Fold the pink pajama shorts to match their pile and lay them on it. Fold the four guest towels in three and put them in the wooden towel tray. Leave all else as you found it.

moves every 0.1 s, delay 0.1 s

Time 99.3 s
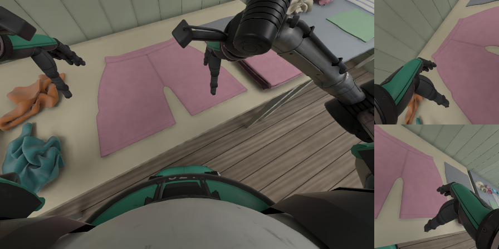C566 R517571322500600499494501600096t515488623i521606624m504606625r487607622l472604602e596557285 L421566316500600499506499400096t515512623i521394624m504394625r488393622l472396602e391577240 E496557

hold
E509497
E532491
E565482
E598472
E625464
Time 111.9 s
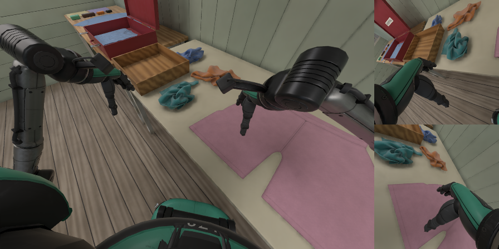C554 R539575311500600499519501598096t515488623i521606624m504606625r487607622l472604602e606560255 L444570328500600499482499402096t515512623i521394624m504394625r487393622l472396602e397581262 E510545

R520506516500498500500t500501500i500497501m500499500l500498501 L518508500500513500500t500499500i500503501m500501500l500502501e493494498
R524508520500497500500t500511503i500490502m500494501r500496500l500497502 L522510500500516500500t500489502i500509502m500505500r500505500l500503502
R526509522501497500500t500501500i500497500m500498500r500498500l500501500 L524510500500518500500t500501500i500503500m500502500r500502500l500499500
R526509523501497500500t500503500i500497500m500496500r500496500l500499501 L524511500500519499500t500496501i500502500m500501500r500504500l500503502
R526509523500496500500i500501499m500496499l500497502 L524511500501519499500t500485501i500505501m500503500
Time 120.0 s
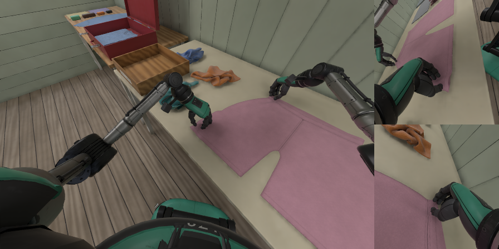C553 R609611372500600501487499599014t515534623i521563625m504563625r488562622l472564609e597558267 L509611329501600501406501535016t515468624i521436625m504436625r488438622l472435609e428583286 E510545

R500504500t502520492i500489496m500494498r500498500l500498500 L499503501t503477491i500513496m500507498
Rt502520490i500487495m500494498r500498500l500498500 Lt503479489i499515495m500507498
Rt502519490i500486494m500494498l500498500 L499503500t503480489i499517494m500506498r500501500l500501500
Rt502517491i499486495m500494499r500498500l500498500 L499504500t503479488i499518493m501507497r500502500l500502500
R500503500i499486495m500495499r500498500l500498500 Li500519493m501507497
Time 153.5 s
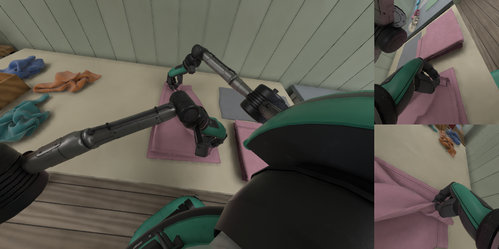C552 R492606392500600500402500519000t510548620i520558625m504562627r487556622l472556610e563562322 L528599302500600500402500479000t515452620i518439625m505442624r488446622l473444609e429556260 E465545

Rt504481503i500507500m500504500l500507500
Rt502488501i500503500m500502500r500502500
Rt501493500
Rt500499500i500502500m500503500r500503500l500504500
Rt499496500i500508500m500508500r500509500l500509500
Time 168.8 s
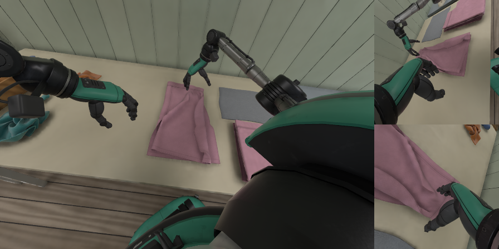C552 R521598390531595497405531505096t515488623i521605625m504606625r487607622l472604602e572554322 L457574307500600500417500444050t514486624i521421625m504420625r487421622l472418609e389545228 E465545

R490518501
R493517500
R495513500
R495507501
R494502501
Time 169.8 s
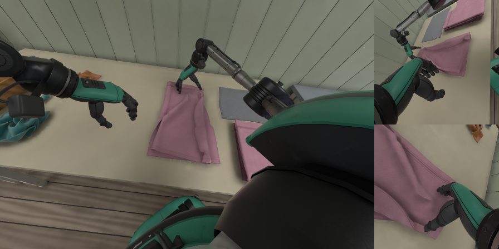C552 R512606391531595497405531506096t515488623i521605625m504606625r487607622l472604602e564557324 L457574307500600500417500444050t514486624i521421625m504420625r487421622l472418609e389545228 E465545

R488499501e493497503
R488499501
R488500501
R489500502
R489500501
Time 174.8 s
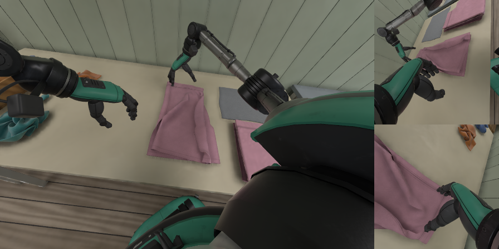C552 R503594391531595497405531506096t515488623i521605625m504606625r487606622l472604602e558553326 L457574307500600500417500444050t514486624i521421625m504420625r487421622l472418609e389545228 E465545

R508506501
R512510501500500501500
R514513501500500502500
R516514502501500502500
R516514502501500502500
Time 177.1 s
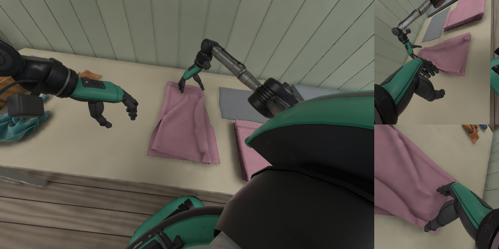C552 R516606392526596498404526506096t515488623i521605625m504606625r487606622l472604602e567557323 L457574307500600500417500444050t514486624i521421625m504420625r487421622l472418609e389545228 E465545

hold
R500500499
R500501499
hold
R498501500
R496501499
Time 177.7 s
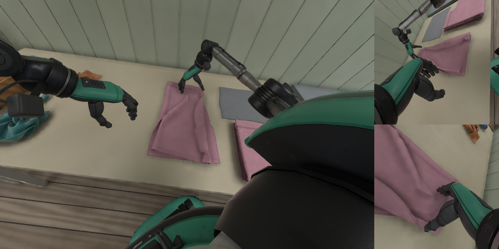C552 R516607392526596498404526507096t515488623i521605625m504607625r487606622l472604602e567557322 L457574307500600500417500444050t514486624i521421625m504420625r487421622l472418609e389545228 E465545

R493500498
R492500498
R491500498
R491501498
R490501498500500501500
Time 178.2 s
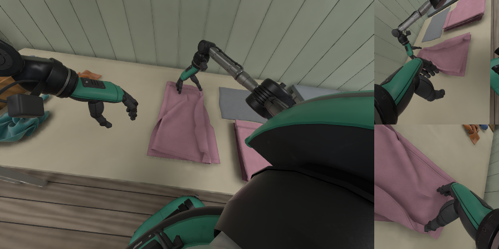C552 R512607391526596498404526507096t515488623i521605625m504605625r487606622l472604602e566558323 L457574307500600500417500444050t514486624i521421625m504420625r487421622l472418609e389545228 E465545

R490501498
R491502498
R491502498m501503499
R491501498
R490502498m501505499
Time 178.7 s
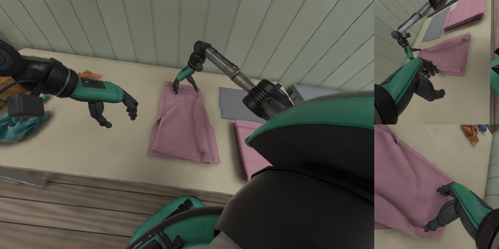C552 R507608390525597498403525507096t515488623i521605625m504604625r487606622l472604602e563559323 L457574307500600500417500444050t514486624i521421625m504420625r487421622l472418609e389545229 E465545

R490502498
R491502498
R493502499m500505500
R495502499i500502499
Rm500506500
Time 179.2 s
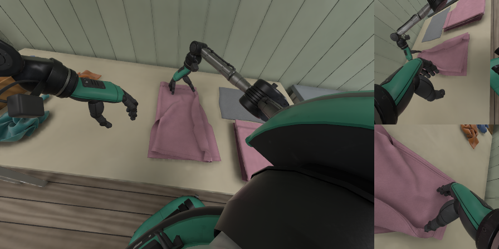C552 R503608390525597499403525507096t515488623i521605625m504605625r487607622l472604602e561559324 L457574307500600500417500444050t514486624i521421625m504420625r487421622l472418609e389545229 E465545

hold
Ri500503499
hold
hold
Rm501506499
hold
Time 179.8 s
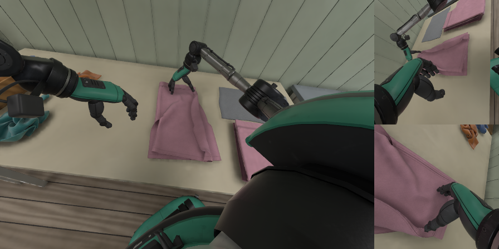C552 R503608390525597499403525507096t515488623i521606624m504607625r487607622l472604602e561559324 L457574307500600500417500444050t514486624i521421625m504420625r487421622l472418609e389545229 E465545

hold
R500502500 L499500500500499500500
R500498500 L494500498500496500500t501502500i500498500m500498500r500498500l500498500
R500494499 L488500495500493499500r500497500l500497500
R500488499m500503500 L482499492500489499500t500505500i500495500m500495500r500495500l501496500
R501483498m499499500 L477499490500486500500t500502500i500498500m500498500r500498500l500498500e489494475
R501481497m499496500 L475499490500484500500t500506500i500494500m500494500r500494500l501497500
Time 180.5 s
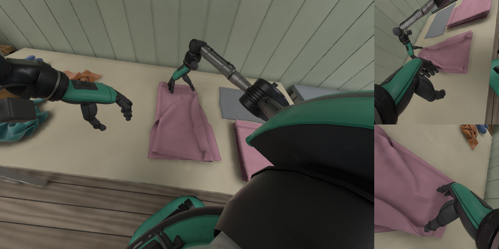C552 R503605389525597498403525507096t515488623i521606624m505611625r487606622l472604602e561558324 L452574305501600500423500436055t515488624i521418625m504418625r487418622l472415609e387545223 E465545

R500482497m499496500 L475499491500484500500t500502500i500498500m500498500r500498500l500498500
R500483496 L476500492500484500500t500506500i500494500m500494500r500494500l501498500
R499484496 L476500493500484500500t500502500i500498500m500498500r500498500l500498499
R498484494 L476500494500484500500t500505500i500496500m500496500r500496500l500496499
R497484492500499500500 L475500495499485500500t500503500i500498500
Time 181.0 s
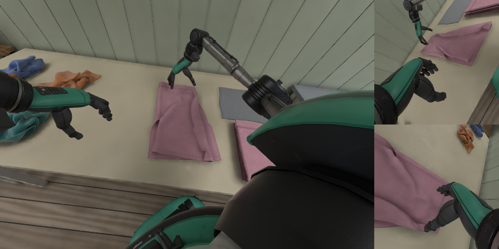C552 R503596388526597498404526507096t515487623i521606624m504607625r487606622l472604602e562556324 L439574301501600500445501417067t515494624i521412625m504411625r487411622l473411609e383542210 E465545

R496484489500498500500 L475500495499485500500t500503500i500497500m500497500r500497500l499495498
R495485488 L476500495500484500500t500502500r500498500l499496499
R493486486499499499500 L476500495500484500500t500502500r500498500
R492486484499499499500 L476500495500484500500t500502500i500498500m500498500r500498500l500496499
R491486483 L476500496500484501500
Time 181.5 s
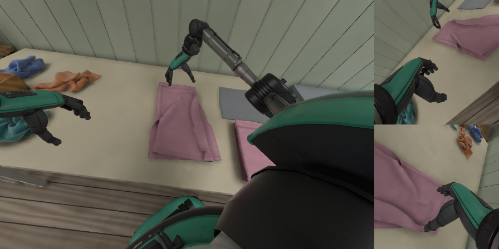C552 R500588382526597499404526505096t515488623i521606624m504607625r487606622l472604602e564555324 L426574299501600500471500404074t515498624i521408625m504408625r487408622l472407608e381541201 E465545

R491487482500499500500 L476500497500484501500t500502500i500498500r500498500
R490487480500498500500 L477499497500485500500
R490488479 L477499498500485500500m501499500l499498499e499494490
R491490482 L482499499500488500500
R494494487 L487500499500491500500m500499500
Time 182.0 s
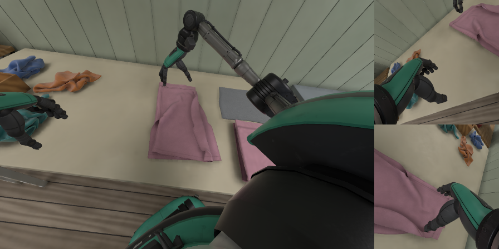C552 R495582372526596500404526502096t515488623i521606624m504607625r487606622l472604602e565554324 L414574297501600500499500400079t515500624i521406625m504407625r487406622l473407608e381540195 E465545

R497497494 L494500500
hold
hold
hold
hold
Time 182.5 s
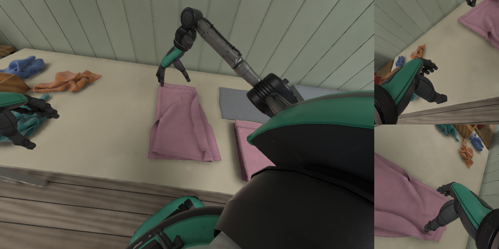C552 R493580369526596499404526502096t515488623i521606624m504607625r487606622l472604602e565555324 L410574297501600500507500400079t515501624i521406625m504406625r487405622l473408608e381539194 E465545

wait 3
B499501495
B496503485
B493506473
B490509461
B488511450
B486514440
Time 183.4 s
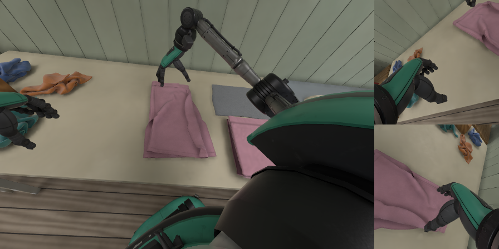C552 R493580369526596499404526502096t515488623i521606624m504607625r487606622l472604602e565554324 L410574297501600500507500400079t515501624i521406625m504406625r487405622l473408608e380539194 E465545

B484516432
B482517426
B481518422
B481519420
B482518421
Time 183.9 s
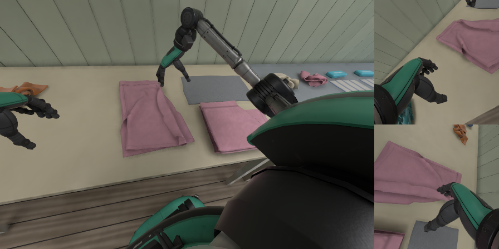C552 R493580369526596499404526502096t515488623i521606624m504607625r487606622l472604602e565555324 L410574297501600500507500400079t515501624i521406625m504406625r487405622l473408608e380539194 E465545

B482517424
R499500500 B483517428
B484515435
B487513444
B489510454
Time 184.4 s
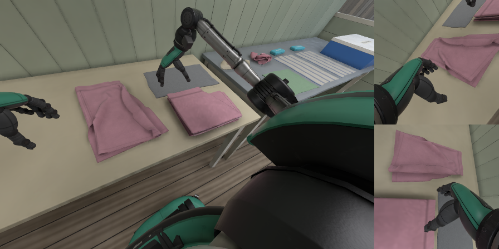C552 R493580369526596499404526502096t515488623i521606624m504607625r487606622l472604602e565555324 L410574297501600500507500400079t515501624i521406625m504406625r487405622l473408608e380539194 E465545

B492508465
B494505478
hold
hold
hold
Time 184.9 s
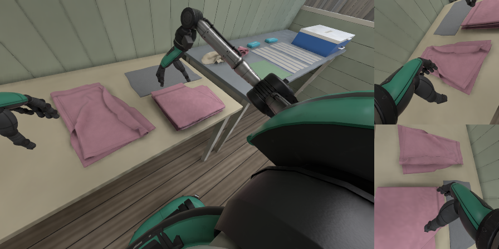C552 R493580369526596499404526502096t515488623i521606624m504607625r487606622l472604602e565555324 L410574297501600500507500400079t515501624i521406625m504406625r487405622l473408608e380539194 E465545

hold
hold
hold
hold
hold
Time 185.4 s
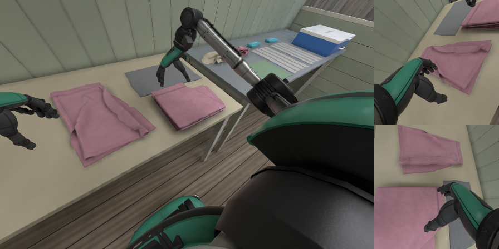C552 R493580369526596499404526502096t515488623i521606624m504607625r487606622l472604602e565555324 L410574297501600500507500400079t515501624i521406625m504406625r487405622l473408608e380539194 E465545

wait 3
E504500
E524497
E555494
E583491
E595490
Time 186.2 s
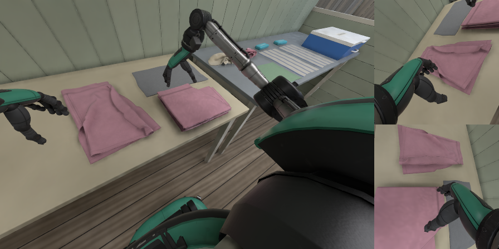C552 R504580369526596497404526510096t515488623i521606624m504607625r487606622l472604602e573555318 L416574304501600500499500400079t515501624i521406625m504406625r487405622l473408608e378539203 E470544

E584491
E555494
hold
hold
hold
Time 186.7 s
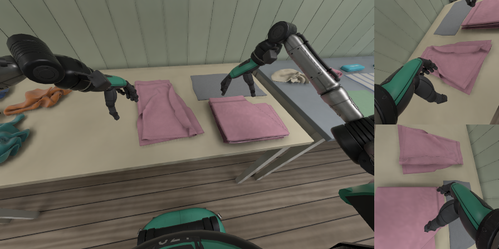C551 R555580356523596488414526545096t515488623i521606624m504607625r487606622l472604602e600555284 L450575328501600500462500407079t515501624i521406625m504406625r487405622l473408608e377539249 E491542

hold
hold
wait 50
R490500500500497500500 L500503511500497500500
R479501500500493500500 L501506523500493500500t500498500i500501500m500502500r500502500l500498499
R467504500500489500500 L501511534500488500500t500494501i500502500m500501500
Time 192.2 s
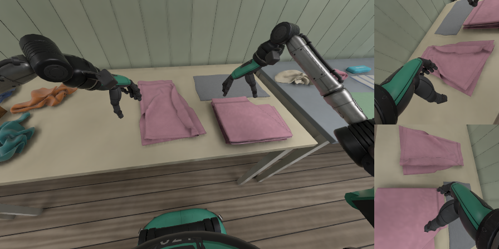C551 R554580356523596488414526543096t515488623i521606624m504607625r487606622l472604602e600555284 L451575332501600500464500407079t515500624i521406625m504406625r487405622l473408608e378540251 E492542

R460506500500487500500 L501514541500486500500t500498500m500502500l499499500
R457507500500486500500 L502517542500485500500t500495500i500503500r500502500
R457508501500486500500 L502518538500484500500t501488500i499506501m500504500r500502500l499499500
R458510501500486500500 L502519533501484501500t500499500i500501500m500501500
R458511501501486501500 L502520530501485501500t500493500i500505500m500504500r500502500e520505520
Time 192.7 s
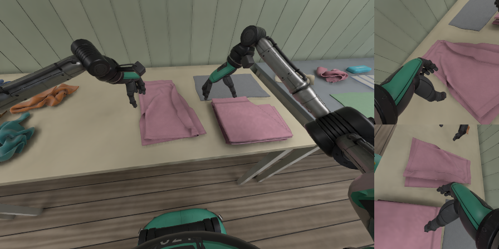C551 R533584356526596494406527521096t515488623i521606624m504607625r487606622l472604602e589557291 L452584351501600499489499401065t515490625i521412626m504409625r487409622l472408608e388544265 E492542

R459512501501488501500 L502521526501488500500t500506500i500499500m500501500
R460513501500490500500 L502522522501492500500i500499500
R461515502500492500500 L502525518
R460518502501494500500 L503526517
R461521503501495500500 L503528514
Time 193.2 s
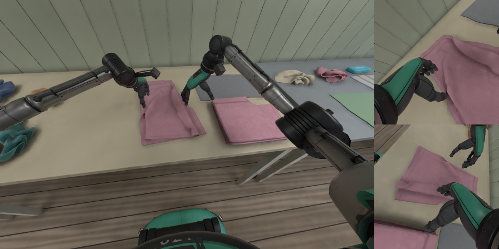C551 R512592358526597499404526503096t515488623i521606624m504607625r487606622l472604602e573559297 L453596364500600499504499400069t515495625i521411626m504411625r487410622l472408608e398548273 E492542

R464522503500495501500 L503528511
R472518502500496501500 L502523507
R480513501501497500500 L501516504
R490506500 L501508501
R497502500 Li500499500m500501500r500502500l500502501
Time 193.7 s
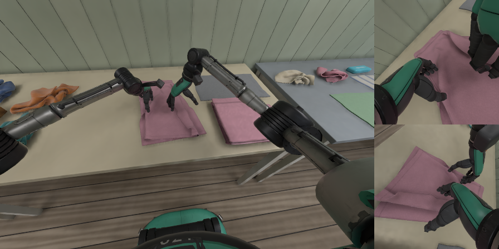C551 R497601359526596501404526496096t515488623i521606624m504607625r487607622l472604602e560560299 L454607368500600500504500400069t515496625i521411626m504411625r487410622l472408608e403553275 E492542

Lt500493500i500503500m500502500r500505500l500505501
Lt500486500i500507500m500504500
L500500500t500483499i500509500m500505499r500504500l500503500
Lt500489499i500507500m500506500r500505500l500504500
Li500506500m500508500r500509500l500508500
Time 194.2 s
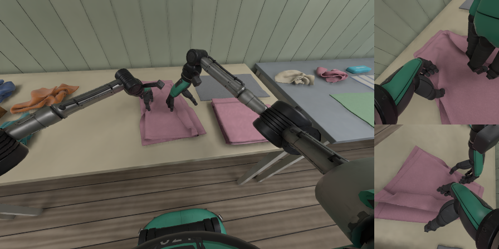C551 R497601359526596501404526496096t515488623i521606624m504607625r487606622l472604602e559560300 L454608368500600500504500400049t515481625i521418626m504416625r487416622l472414609e403553275 E492542

Lt500500499i500505499m500507500r500510500l500510500
L500502500t500501500m500506500r500509500l500508500
L500506500i500502500m500504500r500506500l500506500
L500509500
L500509500i500501500m500502500r500502500l500503500
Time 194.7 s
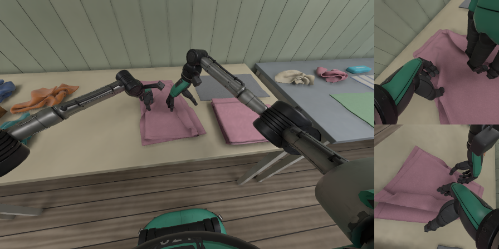C551 R497601359526596501404526496096t515488623i521606624m504607625r487606622l472604602e559560300 L454609368500600500504500400040t515480624i521424625m504425625r487428622l472426609e403554275 E492542

L500507500500499500500r500502500
L500505500i500501500l500502500
L500504500m500501500r500502500
hold
L500504499i500501500m500501500l500501500
hold
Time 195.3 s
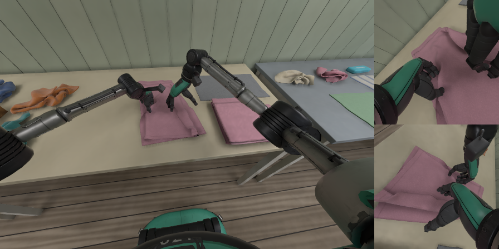C551 R497601359526596501404526496096t515488623i521606624m504607625r487606622l472604602e559561300 L454612369500600500505500400039t515480624i521426625m504427625r487432622l472429609e404555276 E492542

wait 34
R500503501
R500507501
R500511500
R500512500
R500511501500500501500
